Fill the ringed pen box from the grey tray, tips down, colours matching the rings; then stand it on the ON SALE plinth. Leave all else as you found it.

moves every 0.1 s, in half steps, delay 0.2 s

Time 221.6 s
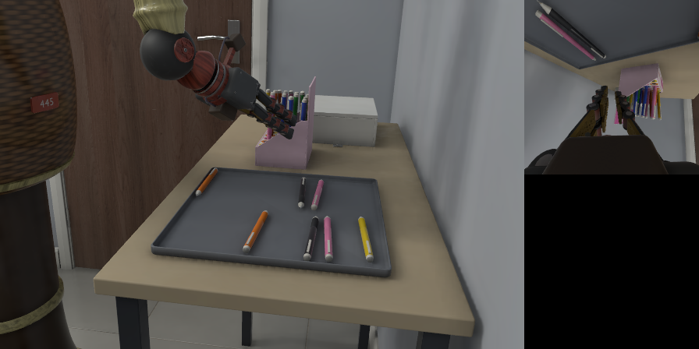C520 R512559472560559554424520562014e439420450

R514510396462480526500
R516510397464480526503
R516512397464480526500
R517512399463480524500
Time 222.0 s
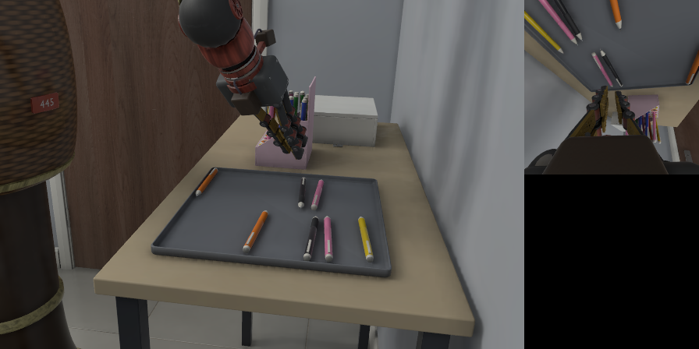C520 R516562450540581543413520545014e443414444

R518514400463480524500
R519516402463480524500
R520518404463480524500
R518518405463482524500
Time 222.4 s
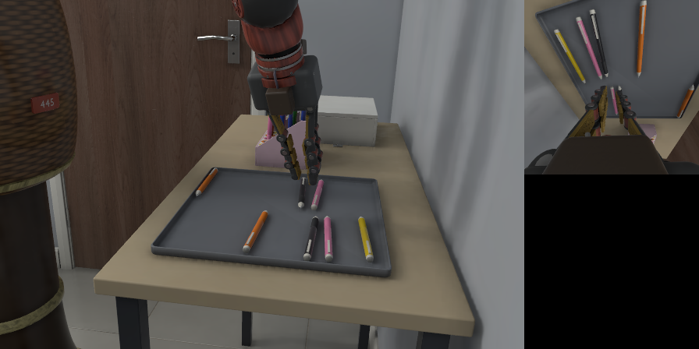C520 R520566429520595525404513527017e451415440

R518520405466484522500
R518522409471486517500
R512520428480490510500
R506512454489494506500
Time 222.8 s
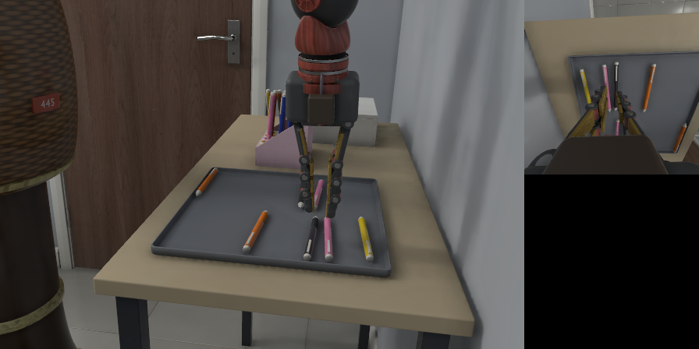C520 R524571409503600505401502513017e458424438

R501504477
hold
hold
hold
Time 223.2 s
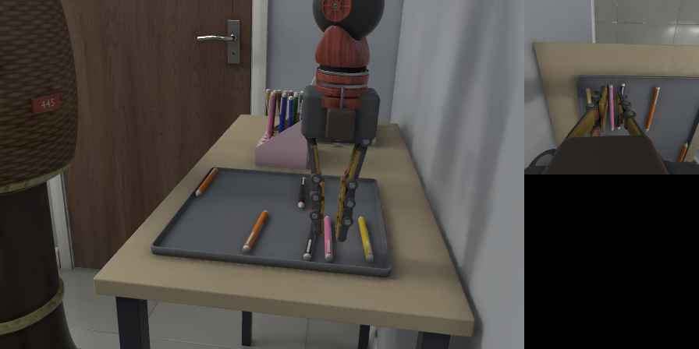C520 R525573402500600501401500510017e459428437

hold
hold
hold
R502504499500500509500
R507512501501502520500
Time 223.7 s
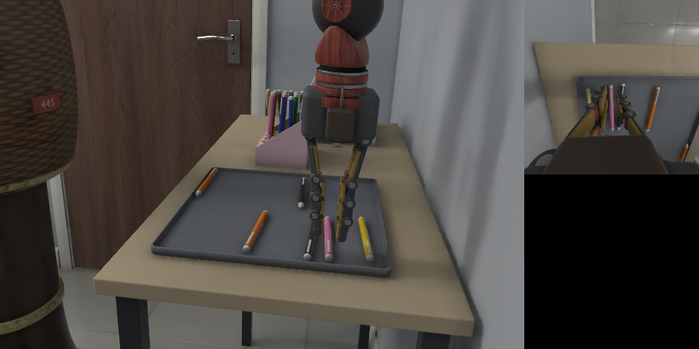C520 R525573403500600500401500510017e459428437

R510520502501502524500
R510520502502500521500
R503520501500500513500
R496518500
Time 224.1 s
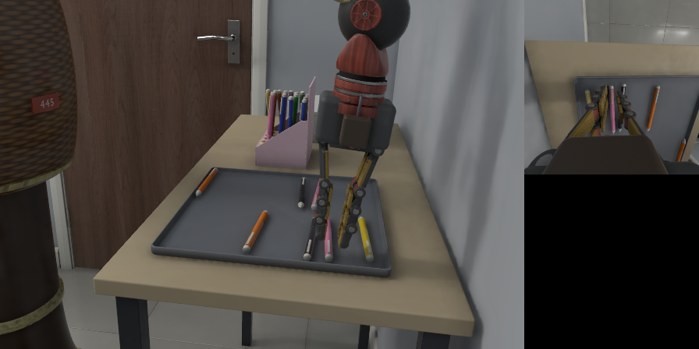C520 R527577403487599501402486511017e464442438

R494510501
R497502499
R506498499
R508498498501500497500
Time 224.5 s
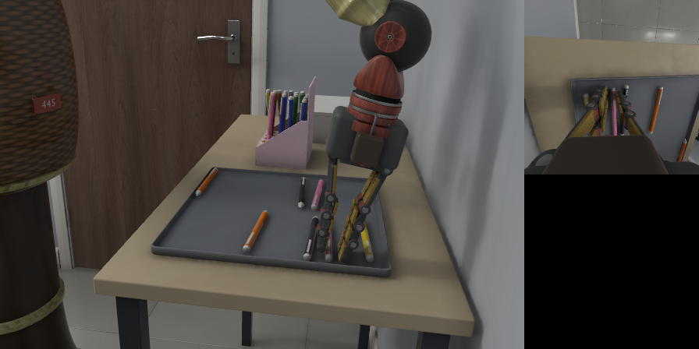C520 R528580403483598502402482511017e465446438

R504498498499500489500
R494498501497500481500
R490498503497500477500
R489502501500500478500
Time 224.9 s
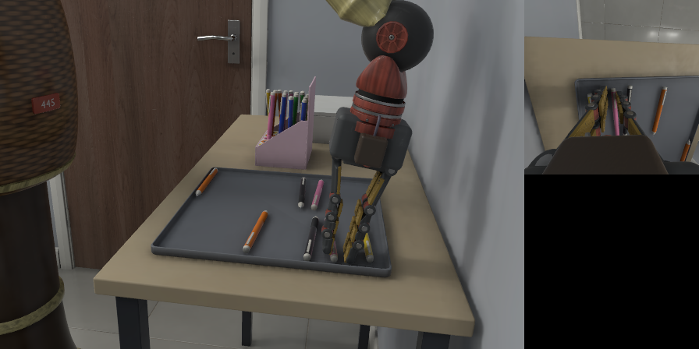C520 R529581402487599501401487511018e464442438

R493502499499500485500
hold
hold
R498498501501500502483
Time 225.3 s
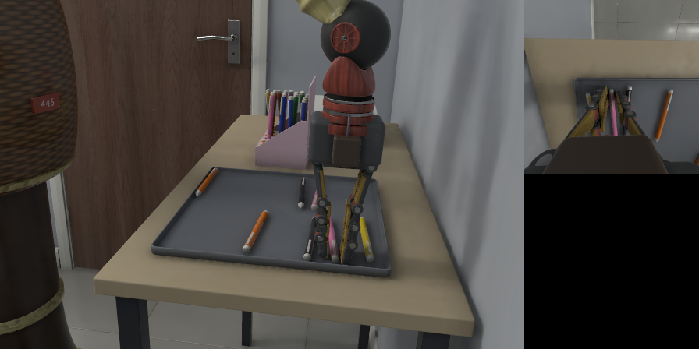C520 R528581403501600499401501511017e461437437

hold
hold
hold
hold
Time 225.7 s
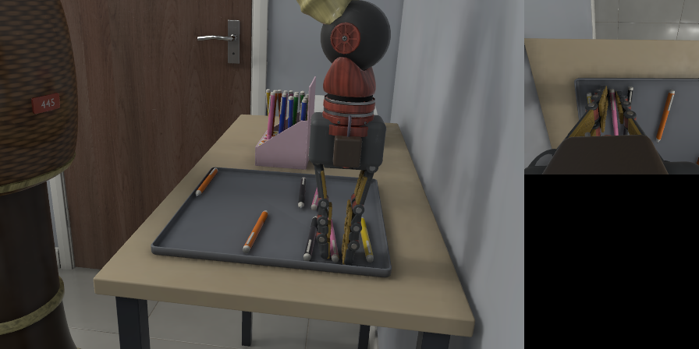C520 R528582403500600500401500511015e461437437

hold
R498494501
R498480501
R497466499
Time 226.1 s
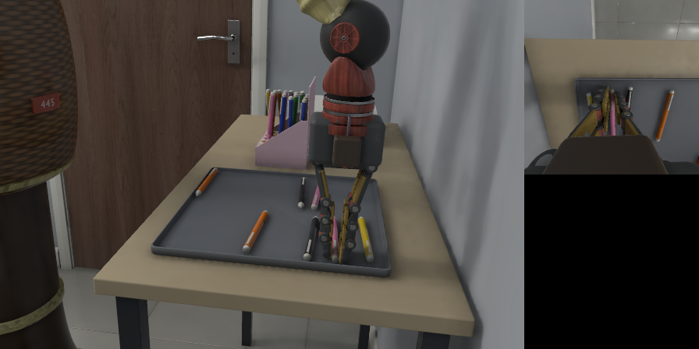C520 R528582403500600500401500511009e461437437

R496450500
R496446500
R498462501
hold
